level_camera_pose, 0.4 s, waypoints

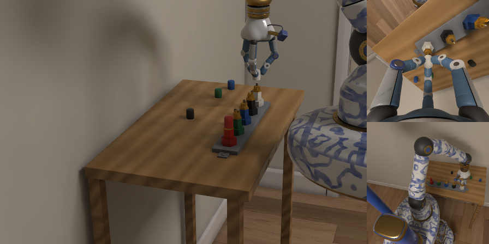R 184 514 1587, -1 100 1, -99 0 -14, 14, tips 0 -14 145, 13 8 145, -13 8 145. Base. Camera 625, -1 38 92, 100 3 0
R546628647499600501401500486014t500500500i500500500m500500500 B500500500

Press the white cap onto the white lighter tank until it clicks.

R546631647500600500401500486014t500524486i471483478m529483478
